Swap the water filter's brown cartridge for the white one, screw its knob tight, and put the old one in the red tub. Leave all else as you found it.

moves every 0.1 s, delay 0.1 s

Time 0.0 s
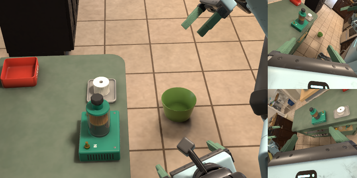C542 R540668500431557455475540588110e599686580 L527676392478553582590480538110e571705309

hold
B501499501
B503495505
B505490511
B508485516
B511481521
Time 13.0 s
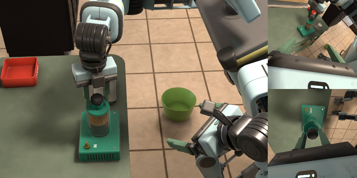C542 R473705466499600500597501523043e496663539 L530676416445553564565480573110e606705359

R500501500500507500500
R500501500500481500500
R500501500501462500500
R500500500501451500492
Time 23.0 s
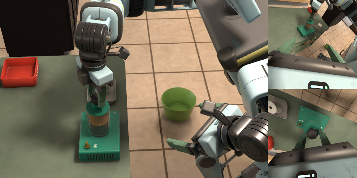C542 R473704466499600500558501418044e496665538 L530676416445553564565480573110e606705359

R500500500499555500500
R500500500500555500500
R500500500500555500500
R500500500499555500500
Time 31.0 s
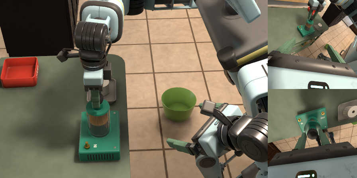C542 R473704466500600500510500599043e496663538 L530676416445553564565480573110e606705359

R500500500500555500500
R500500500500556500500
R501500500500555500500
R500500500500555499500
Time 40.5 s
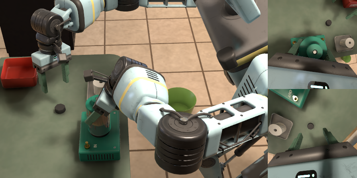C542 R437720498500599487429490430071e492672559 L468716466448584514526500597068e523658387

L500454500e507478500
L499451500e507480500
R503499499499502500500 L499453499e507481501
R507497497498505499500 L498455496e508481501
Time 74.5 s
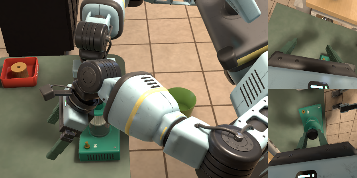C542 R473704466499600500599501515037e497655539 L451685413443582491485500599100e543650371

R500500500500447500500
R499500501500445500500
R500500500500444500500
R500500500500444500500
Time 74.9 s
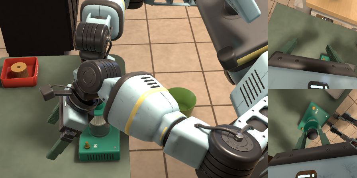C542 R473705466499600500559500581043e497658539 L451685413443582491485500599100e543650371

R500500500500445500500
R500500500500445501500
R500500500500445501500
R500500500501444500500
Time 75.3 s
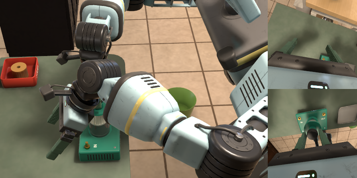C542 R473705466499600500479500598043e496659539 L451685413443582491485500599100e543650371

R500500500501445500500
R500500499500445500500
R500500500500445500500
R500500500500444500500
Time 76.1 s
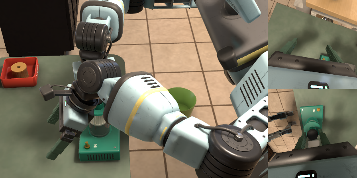C542 R473704466499600500405499470043e496662539 L451685413443582491485500599100e543650371

R500500500500444500500
R500500500501444501500
R500500500501445501500
R500500500500444500500
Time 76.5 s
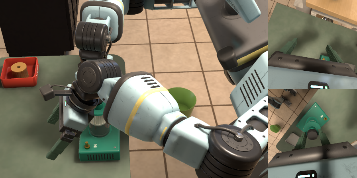C542 R473704466499600500458499409043e496663539 L451685413443582491485500599100e543650371

R500500500500444499500
R500500500500445500500
R500500500500445501500
R500500500501445500500
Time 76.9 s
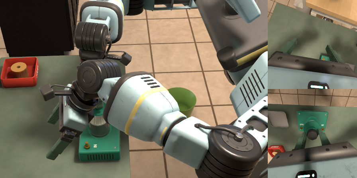C542 R473704466500600500540500408043e496663539 L451685413443582491485500599100e543650371

R500500500501449500486
R500500500500469500500
R500500500500494500500
R501500500500519500500
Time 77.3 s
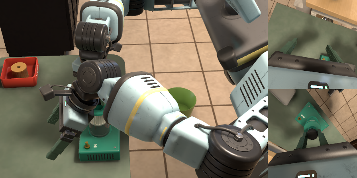C542 R473704466500600500589500454035e496664538 L451685413443582491485500599100e543650371

R501500500500538500500
R500501500500549500493
R500501499499554500500
R500501500499555500500
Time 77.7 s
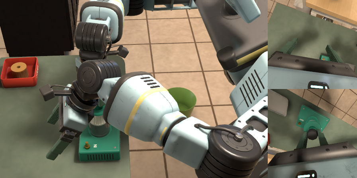C542 R473704466499600500557500418035e496664538 L451685413443582491485500599100e543650371

R500501500499555500500
R501501500499555500500
R500501500499555500500e500495502
R500501500499555500500
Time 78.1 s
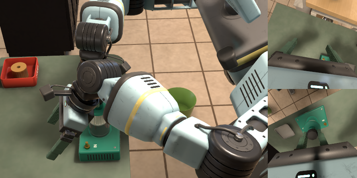C542 R473705466499600500478500403035e496663538 L451685413443582491485500599100e543650371

R500501500499556500500
R500501500499556500500
R501501500499555500500
R500501500499555500500
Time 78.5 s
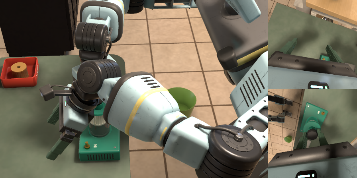C542 R473705466499600500413500451035e496661538 L451685413443582491485500599100e543650371

R500501500499555500500
R500501500499555500500
R501501500500555500500
R501501500500555500500
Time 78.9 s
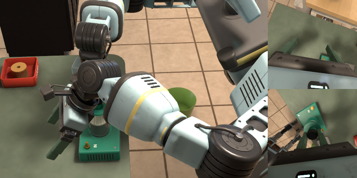C542 R473705466499600499405500532035e496661539 L451685413443582491485500599100e543650371

R501501500500556500500
R501501500500556500500
R501501500500556500500
R501501500500555500500
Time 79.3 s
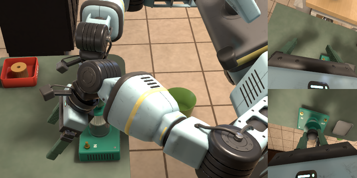C542 R473705466499600500460500592035e496660539 L451685413443582491485500599100e543650371

R501501500500555500500
R501501500499555500500
R501501500499555500500
R501501500500555500500
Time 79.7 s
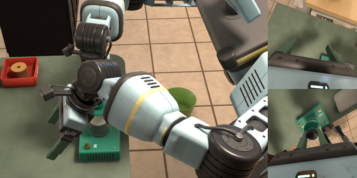C542 R473705466499600500541500591035e497658539 L451685413443582491485500599100e543650371

R501501500499556499500
R501501500499556500500
R501501500500551500500
R501501500500532500500
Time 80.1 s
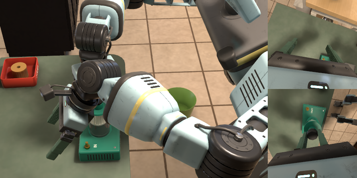C542 R473705466499600500595501531035e497657539 L451685413443582491485500599100e543650371

hold
hold
R501501500500500500500
hold
hold
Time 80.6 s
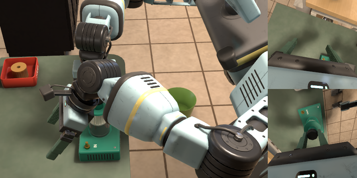C542 R473705466499600500600501502035e497656539 L451685413443582491485500599100e543650371

R500500500500500500500
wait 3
R501500500500478500510
R501501500500457500508
R501501500500448500500
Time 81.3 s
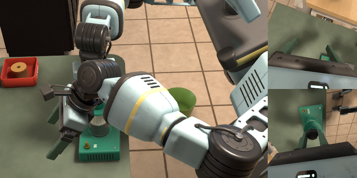C542 R473705466499600500597500524042e497657539 L451685413443582491485500599100e543650371

R500500500500445500500
R499500500500444500500
R499500500500445500500
R500500500500445500500
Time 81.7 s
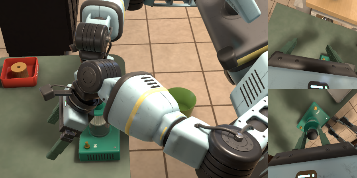C542 R473705466500600500549500587043e497659539 L451685413443582491485500599100e543650371

R500500499500445501500
R500500499500445501500
R500500500500444500500
R500500500501444500500
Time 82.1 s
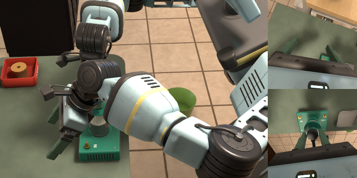C542 R473705466499600500468500595043e496660539 L451685413443582491485500599100e543650371

R500500500500445500500
R500500500500445500500
R500500501500445501500
R500500500500446501500
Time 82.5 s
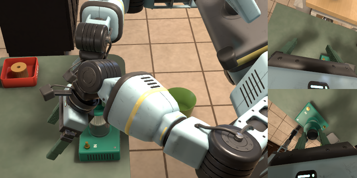C542 R473705466499600500408499540043e496661539 L451685413443582491485500599100e543650371

R500500500500445500500
R500500499501445500500
R500500500501444500500
R500500500500445500500
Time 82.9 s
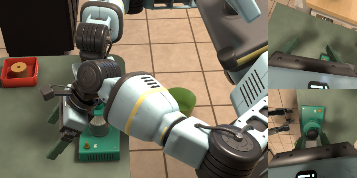C542 R473705466499600500405499469043e496662539 L451685413443582491485500599100e543650371

R500500500500445500500
R500500500500444500500
R500500500501445500500
R500500500501445500500
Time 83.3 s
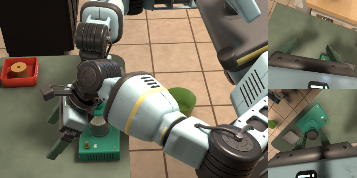C542 R473705466499600500469499405043e496663539 L451685413443582491485500599100e543650371

R501500500500445500500
R500500500500444500500
R500500500500445500500
R500500500500445500500
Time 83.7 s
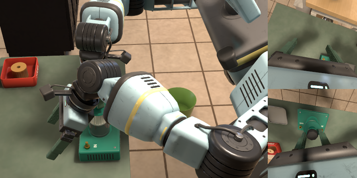C542 R473705466500600500550500413043e496664539 L451685413443582491485500599100e543650371

R500500500500449500486
R500500500500469500500
R500500500500494501500
R500500499500519500500
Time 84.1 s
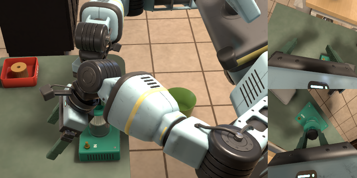C542 R473705466500600500589500455035e496664538 L451685413443582491485500599100e543650371

R500500499500538500500
R500500499500550500492
R500500499500554500500
R500501500500555500500
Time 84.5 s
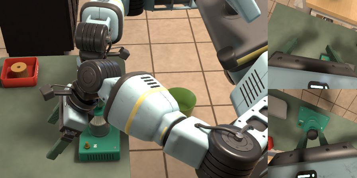C542 R473705466500600500549500413035e496664538 L451685413443582491485500599100e543650371

R500501500499556500500
R500501500500555500500
R500501500499556500500
R500501500499555500500
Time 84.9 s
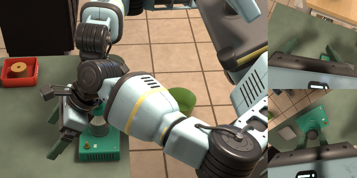C542 R473705466499600500468500405035e496664538 L451685413443582491485500599100e543650371

R500501500499555500500e500494502
R500501500499555500500
R500501500499555500500
R500501500499556500500
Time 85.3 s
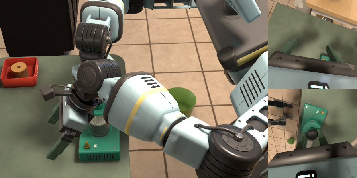C542 R473705466499600500409499459035e496662539 L451685413443582491485500599100e543650371

R500501500500556500500
R501501500500555500500
R501501500500555500500
R501501500500555500500
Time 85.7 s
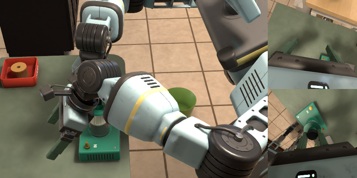C542 R473705466499600500409499541035e496661539 L451685413443582491485500599100e543650371

R501501500499555500500
R501501500499554500500
R501501500500555500500
R501501500500556499500
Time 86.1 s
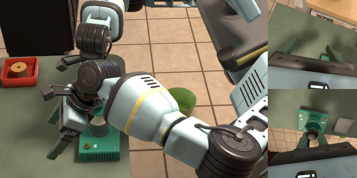C542 R473705466499600500469499595035e496660539 L451685413443582491485500599100e543650371

R501501500499555499500
R501501500499555500500
R501501500499555500500
R501501500499556500500
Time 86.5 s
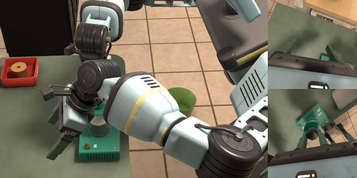C542 R473705466499600501549500587035e497659539 L451685413443582491485500599100e543650371

R501501500499555500500
R501501500499555500500
R501501499499552500500
R501501499500533500500
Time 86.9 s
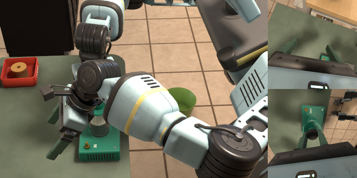C542 R473705466499600500597500522035e497658539 L451685413443582491485500599100e543650371

hold
hold
hold
R500500500500500500500
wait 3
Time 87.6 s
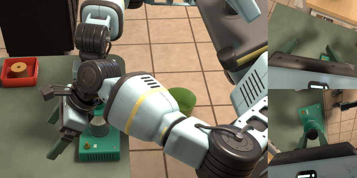C542 R473705466500600500600500503035e497657539 L451685413443582491485500599100e543650371

R500500499500479500510
R501501499500458500508
R501501500500449500500
R500500500500446500500
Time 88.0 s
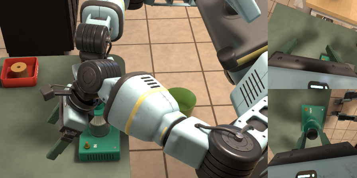C542 R473705466500600500594500533044e497658539 L451685413443582491485500599100e543650371

R499500500500445500500
R500500500500445500500
R500500500500444501500
R500500500500444501500
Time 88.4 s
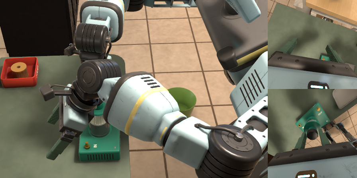C542 R473705466500600500531500595043e497659539 L451685413443582491485500599100e543650371

R500500500500445500500
R500500500501445500500
R500500500500445500500
R500500500500445500500
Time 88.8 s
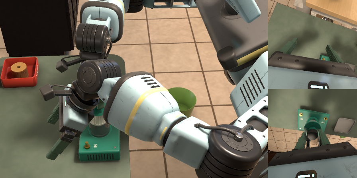C542 R473705466499600500449500586043e496661539 L451685413443582491485500599100e543650371

R500500500500445501500
R500500500500445501500
R500500500500445500500
R500500500501445500500
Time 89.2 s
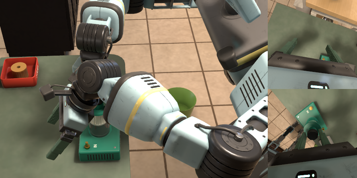C542 R473705466499600500402499521043e496662539 L451685413443582491485500599100e543650371

R500500500501445500500
R500500500500444500500
R500500500500444500500
R500500500500445500500
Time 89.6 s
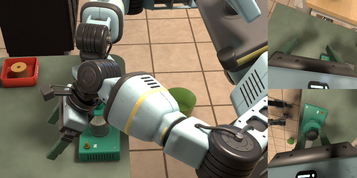C542 R473705466499600500419499441043e496663539 L451685413443582491485500599100e543650371

R500500500500445500500
R500500500501445500500
R500500500501445500500
R500500500500445500500
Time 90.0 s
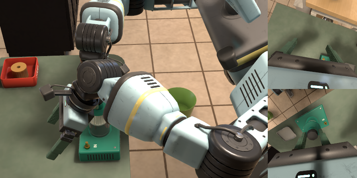C542 R473705466500600500489500401043e496664539 L451685413443582491485500599100e543650371

R500500500500445500500
R500500500500445500500
R500500500500445500500
R500500500500448501486
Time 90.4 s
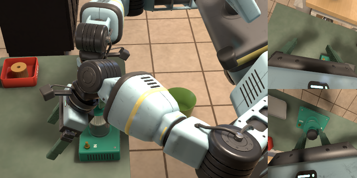C542 R473705466500600500558500418043e496664538 L451685413443582491485500599100e543650371

R500500500500469501500
R500500500500493500500
R501500499500519499500
R501500499500539499500
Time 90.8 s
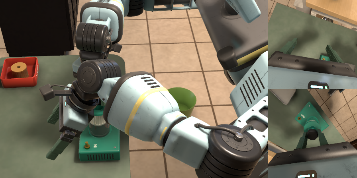C542 R473705466499600500587501450035e496664539 L451685413443582491485500599100e543650371

R500500499500549500492
R500500499500553500500
R500501499499555500500
R500501499499555500500
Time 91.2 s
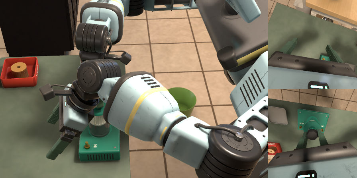C542 R473705466499600500530500405035e496664538 L451685413443582491485500599100e543650371

R500501500499556500500
R500501499499556500500
R500501499499555500500
R500501499499555500500
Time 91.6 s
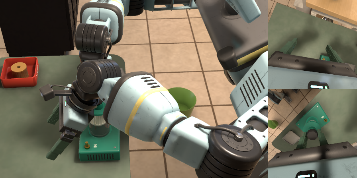C542 R473705466499600501449500414035e496664538 L451685413443582491485500599100e543650371

R500501500499556500500e500495504
R500501500499555500500
R500501500499555501500
R500501500499555501500
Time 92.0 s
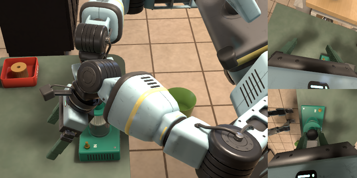C542 R473705466500600500402500480035e496662538 L451685413443582491485500599100e543650371

R500501500499555501500
R501501500500555500500
R501501500500556500500
R501501500500555500500
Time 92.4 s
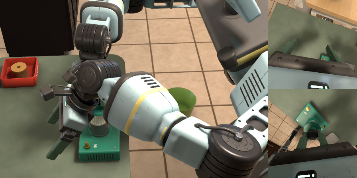C542 R473705466499600500419500559035e496661539 L451685413443582491485500599100e543650371

R501501500500555500500
R501501500500555500500
R501501500500555500500
R501501500500555500500
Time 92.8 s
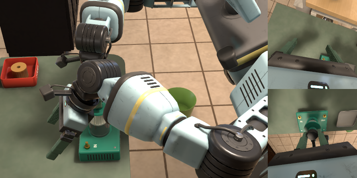C542 R473705466499600500489500599035e496660539 L451685413443582491485500599100e543650371

R501501500499555500500
R501501500499556500500
R501501500500556500500
R501501499499555500500
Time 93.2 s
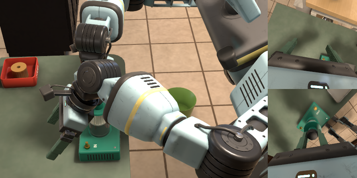C542 R473705466499600500567500575035e497659539 L451685413443582491485500599100e543650371

R501501499499556500500
R501501500500552500500
R501501500500532500500
hold
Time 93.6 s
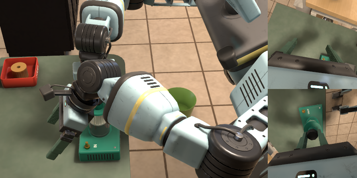C542 R473705466500600500600500507035e497658539 L451685413443582491485500599100e543650371

hold
hold
R500500500500500500500
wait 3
R500500500500487500510
R501501500500472500508
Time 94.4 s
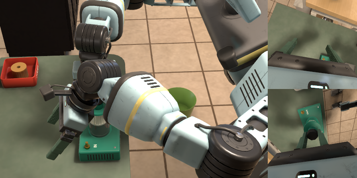C542 R473705466500600500600500503035e497658539 L451685413443582491485500599100e543650371

R501501500500459500500
R500500500500450500500
R499500500500446500500
R500500500500445500500
